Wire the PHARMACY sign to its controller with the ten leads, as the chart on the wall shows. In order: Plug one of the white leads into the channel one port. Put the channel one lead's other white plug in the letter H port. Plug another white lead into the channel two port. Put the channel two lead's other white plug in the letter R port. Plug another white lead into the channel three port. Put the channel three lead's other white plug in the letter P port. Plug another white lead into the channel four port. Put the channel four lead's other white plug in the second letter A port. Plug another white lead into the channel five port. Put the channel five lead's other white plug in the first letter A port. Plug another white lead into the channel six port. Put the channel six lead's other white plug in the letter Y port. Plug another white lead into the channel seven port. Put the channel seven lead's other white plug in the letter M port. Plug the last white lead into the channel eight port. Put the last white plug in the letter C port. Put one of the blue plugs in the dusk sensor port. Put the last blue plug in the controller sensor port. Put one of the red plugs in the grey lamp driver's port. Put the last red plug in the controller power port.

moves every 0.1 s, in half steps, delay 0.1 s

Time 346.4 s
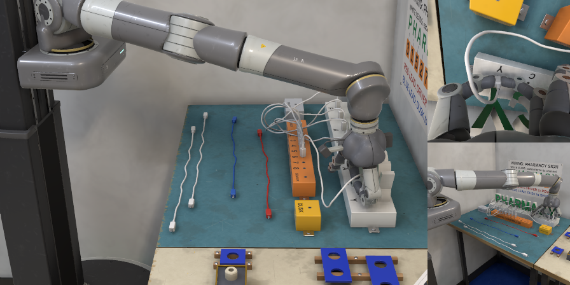C526 R576702592505600507483494598006t500483657i530620662m500512659r470625656e481614619

R498514501
R498506501
R498498501
R498496501
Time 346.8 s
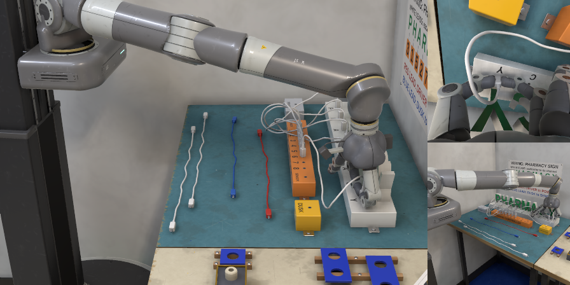C526 R576702592504600506483494598006t500483657i530620662m500512659r470625656e481615619

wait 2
Rt500508496i500503497m500486493
Rt500500499i500501500m500499500
Rt500498500m500501500
Rt500498500i500501499m500502500
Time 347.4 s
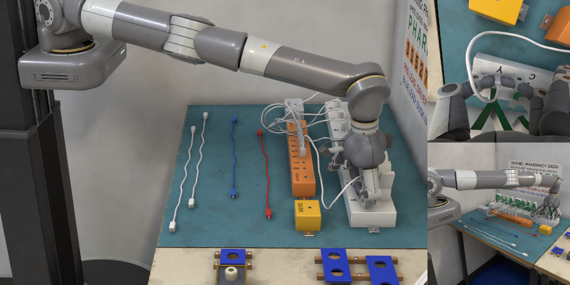C526 R576702592504600507483494598009t500481658i530619662m500513660r470625656e481614619

Rt500497499i500499501m500503499
Rt500495500i500501500m500507499
Rt500495500i500503497m500507500
Rt500498500i500504496r500499501
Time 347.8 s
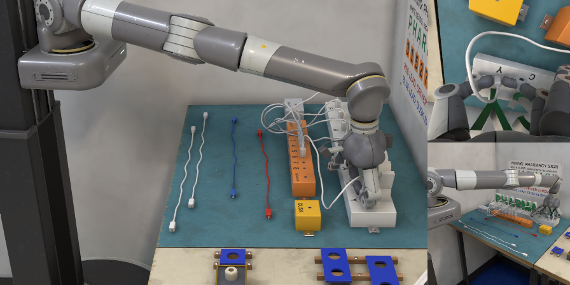C526 R576702592504600507483494598018t500477657i530620661m500518659r470625656e481614619

Rt500501500
hold
Ri500503497
hold
Ri500503497
Ri500507494
hold
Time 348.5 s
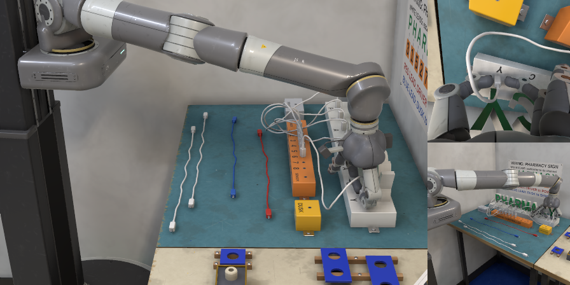C526 R576702592504600507483494598021t500477657i530617664m500521660r470624657e481614619

R504486499502500496500
R508458501501500489500
R508430504493502485500
R505412509482504486500
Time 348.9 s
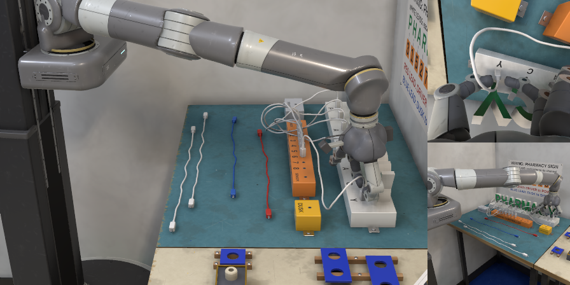C526 R577696592510599506483496598021t500477657i530624658m500521660r470624657e478610615

R507406512470504491500
R514404514461504495500
R523408513453504499500
R530414512449504500500
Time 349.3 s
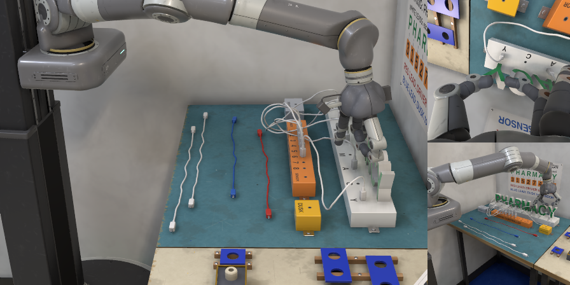C526 R579678594516598485486518597021t500477657i530624658m500521660r470624657e472588611

R526420513449500500500e529448566
R507424512451494503500e514450553
R475442510465484507500
R436476512487472513500
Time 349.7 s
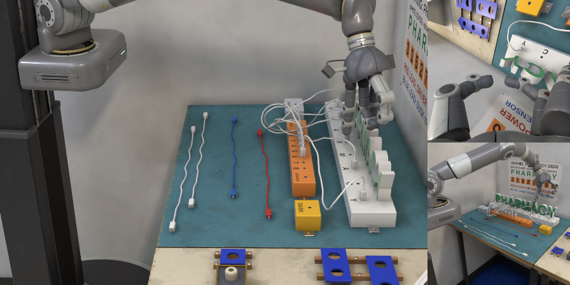C526 R583660595516585450485552584021t500477657i530624658m500521660r470624657e477574624

R408504509506464518500
R398512507515462519500e412452437
R398514509516462520500e411466435
R399514511516462520500e413476441
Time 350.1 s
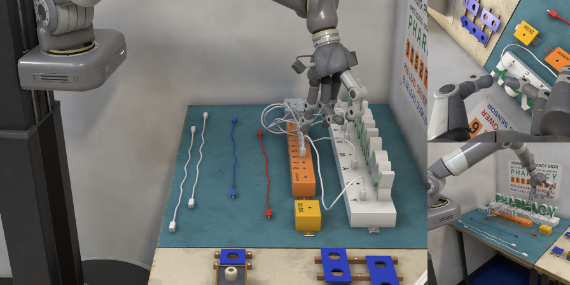C526 R563658598520587455456549575021t500477657i530624658m500521660r470624657e462560616

R401514510516462520500e412482447
R399514508516460520500e413490451
R401514510519462521500e414498453
R401514510519462521500e417504456
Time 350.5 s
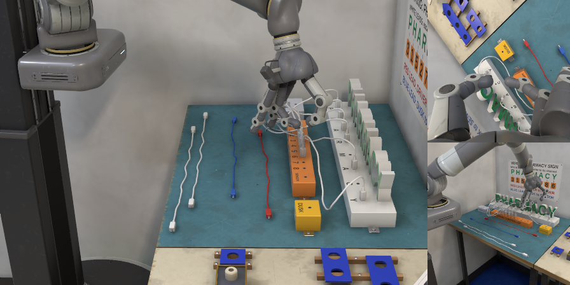C526 R540661601518594470428533561021t500477657i530624658m500521660r470624657e442555604

R402514508516462520500e421510461
R402518508516464520500e425516463
R403526510516466518500e430522466
R408536509515468516500e437526468
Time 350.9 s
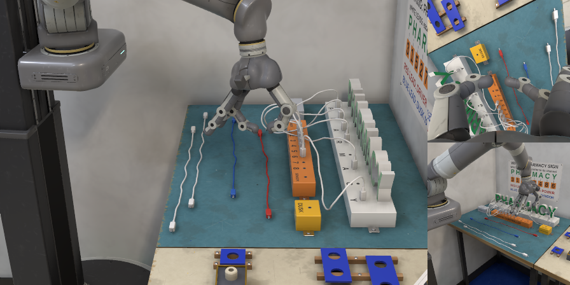C526 R518665603510598485410516541021t500477657i530624658m500521660r470624657e424556596

R409546508512472516500e444530471
R417554507510478513500e451534473
R419560508509480511500e456536476
R422562508509482511500e460538478
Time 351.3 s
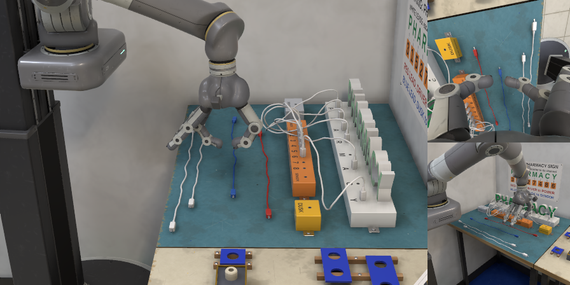C526 R500674605504600493403505525021t500477657i530624658m500521660r470624657e411562590

R425566508507484509500e461540480
R427568507506484508500e465540482
R438568506505486506500e474542483
R462570504504492505500e494548482
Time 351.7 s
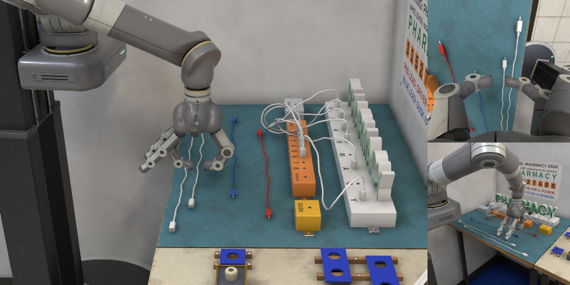C526 R481691607497600499401497510021t500477657i530624658m500521660r470624657e402571585

R481570502e508550484
R493562501e513544487
R498544501500500500500e514532492
R500520500e510516497
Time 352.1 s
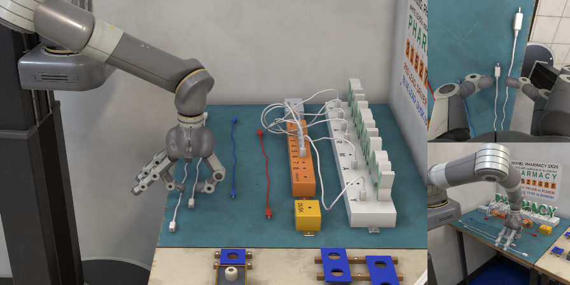C526 R477705607495600501400495507021t500477657i530624658m500521660r470624657e401581581

Re499504498
hold
hold
R500514500
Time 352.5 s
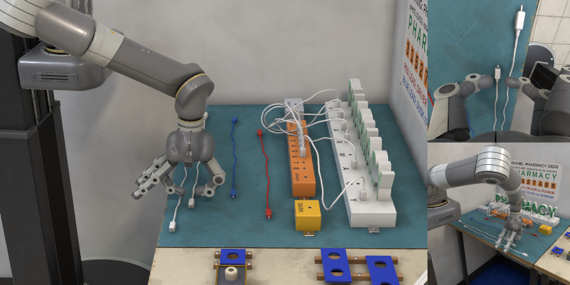C526 R477707607495600501400495507021t500477657i530624658m500521660r470624657e402584581

R498530501
R498534501
R500526500e508524497
R500514500498500501500e502516496
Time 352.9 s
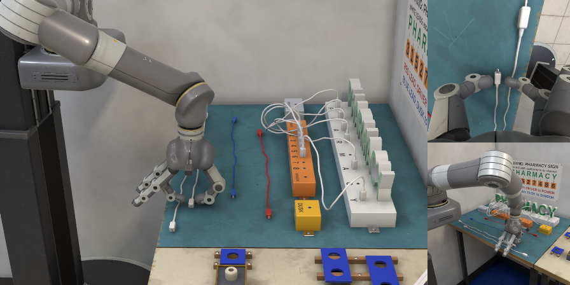C526 R477713607495600501400495507021t500477657i530624658m500521660r470624657e403587580

Re504506499
Rt500499501m500499500
hold
Rt500503501m500496500
Rt500504501m500495500
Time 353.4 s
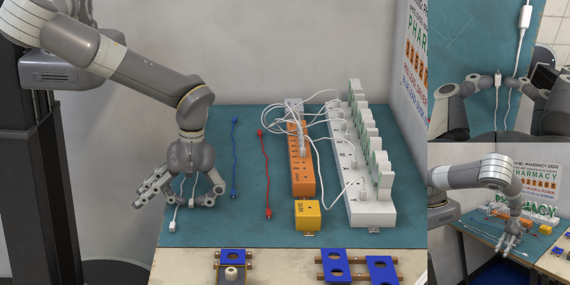C526 R477713607495600500400495507021t500478657i530624658m500521660r470624657e404589580

Rm500495500
Rt500503500m500495500
Rt500503500m500495500
Rm500495500
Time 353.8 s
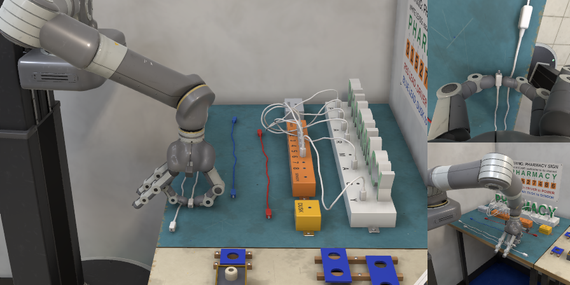C526 R477713607495600500400495507012t500481657i530624658m500516660r470624657e404589580

Rt500500499m500497499
Rt500502499i500497502m500494497r500494505
R500500500t500503499i500492506m500493497r500493506
R501486502i500490508r500492506
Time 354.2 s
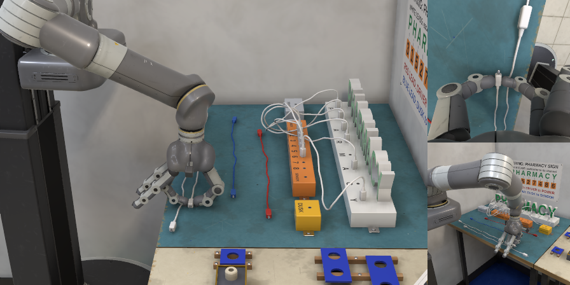C526 R477713607495600500400495507010t500481657i530623659m500514660r470623658e404589580

R503468500i500493505m500494497r500492506
R513444500i500497502r500492506e497460510
R524424501500498500500i500499501r500492505e500452513
R530414502501496502500r500492505e505446516
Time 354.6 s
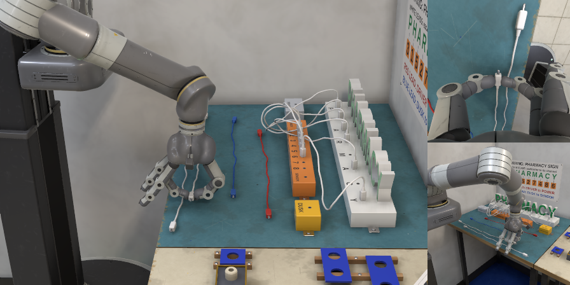C526 R478706607495600500400495507009t500482658i530607671m500514660r470613666e404583581

R532412502501496502500i500502499r500492505e509446518
R540414502500496500500r500492505e513450520
R548420503500494500500r500492505e522458518
R569442504501488502500r500493503e547482511
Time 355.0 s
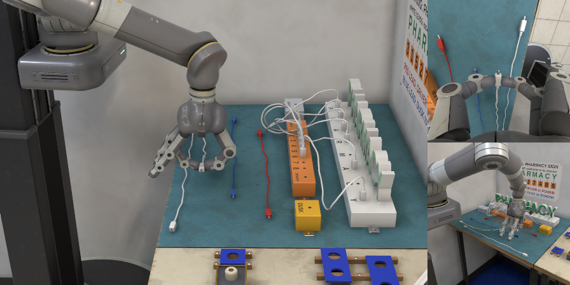C526 R485687608495600500400495504009t500482658i530608670m500513660r470603672e405571585

R592466504501482502500e572506504
R603484505500480500500e585522504
R606492505500480500500i500501499r500498501e587526507
R605494507500480500500e587532510
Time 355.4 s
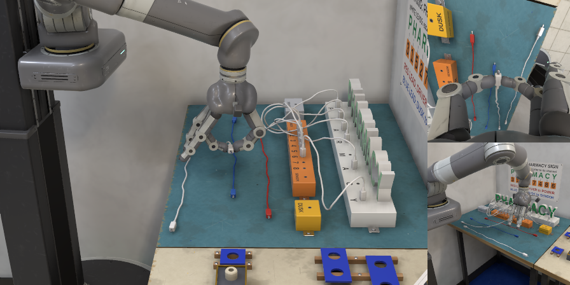C526 R504678609494600499400494492009t500482658i530607671m500513660r470596675e420571587

R606496505499480498500e585534514
R606496505500480497500e585534520
R603496505500480497500e584534526
R595510504499482498500e578540528
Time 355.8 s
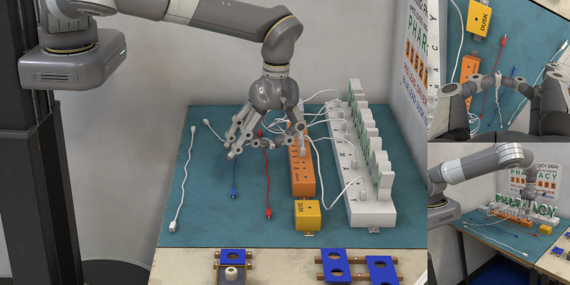C526 R528677610494600499403494477009t500482658i530603673m500513660r470595676e440578590

R585526504499486498500e569548527
R561548503
R538564500498498497500
R527568499
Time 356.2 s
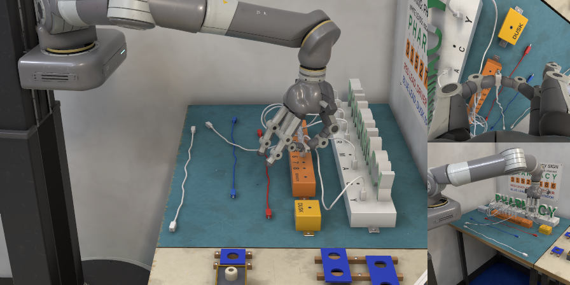C526 R546682611493600499406493467009t500482658i530603673m500513660r470595676e456588597

R523568500
R520562500e518548506
R516550500
R509528498
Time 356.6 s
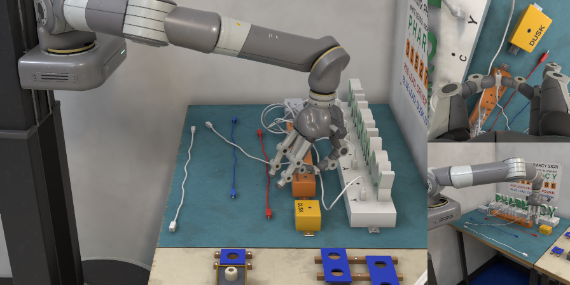C526 R552697611494600499406494466009t500482658i530603673m500513660r470595676e462599599

R502508499
hold
hold
R502512499
